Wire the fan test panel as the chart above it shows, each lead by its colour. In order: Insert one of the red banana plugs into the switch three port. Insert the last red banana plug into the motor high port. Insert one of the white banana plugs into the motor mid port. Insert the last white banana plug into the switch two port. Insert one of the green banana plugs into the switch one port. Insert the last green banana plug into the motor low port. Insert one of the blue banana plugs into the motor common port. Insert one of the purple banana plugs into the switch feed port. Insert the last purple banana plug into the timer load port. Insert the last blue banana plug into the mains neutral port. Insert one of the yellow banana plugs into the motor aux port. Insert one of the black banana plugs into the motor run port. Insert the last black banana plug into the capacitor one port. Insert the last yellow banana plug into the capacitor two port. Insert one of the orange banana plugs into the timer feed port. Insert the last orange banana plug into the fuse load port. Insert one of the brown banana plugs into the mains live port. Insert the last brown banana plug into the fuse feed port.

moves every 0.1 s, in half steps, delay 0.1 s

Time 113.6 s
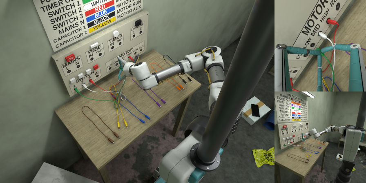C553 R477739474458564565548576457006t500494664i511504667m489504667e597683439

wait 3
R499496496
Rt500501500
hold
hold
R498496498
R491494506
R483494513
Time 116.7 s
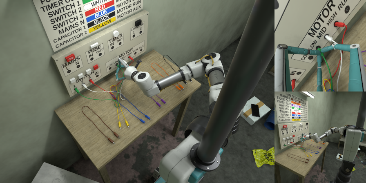C553 R473736477446538575534591478005t500496664i511503668m489504668e600691437

R493496505
R492496509
R492496511
R492494511
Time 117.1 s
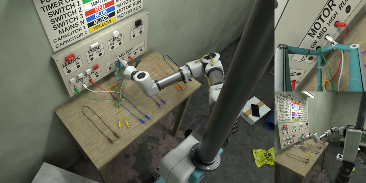C553 R472736478446538575534591478005t500497663i511504668m489504668e599692437

R492494511
R490496508
hold
hold
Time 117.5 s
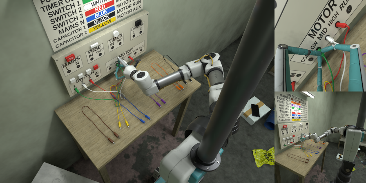C553 R472736479446538575534591478004t500498662i511504668m489505668e599692437

hold
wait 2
R498496500
R501496496502498500500t500500501i487495492m513494492
R506498491511496508500t500492504i495500496m505499496
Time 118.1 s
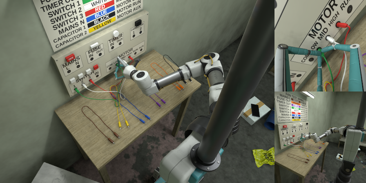C553 R471736479446538575534591478004t500498662i511504669m489504669e598692437

R511498488521494517500t500487505i502503498m498503498
R516502483528492524500t500487505i504505499m497505499
R519504479531490527500t500493502
R516506481533488529500i503504500m498503500e526534483
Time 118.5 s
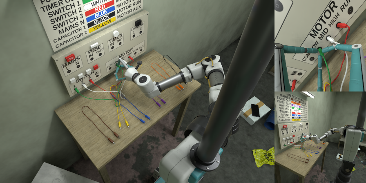C553 R473735478440523577525596490019t500484668i513507667m486508667e602696435

R511506484533488527500i503503500m499500500
R506504489524490521500m500499500
Ri502502501
R501500494i501501501
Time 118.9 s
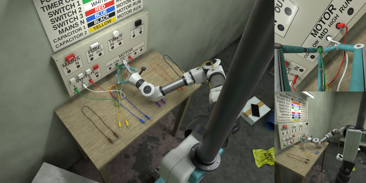C553 R474735476435505575513599505021t500483668i515509667m485508667e604700433

hold
Ri500500501
Ri499500501
Rt500503500i498499500m502499500
Rt500505500i496497500m504498500
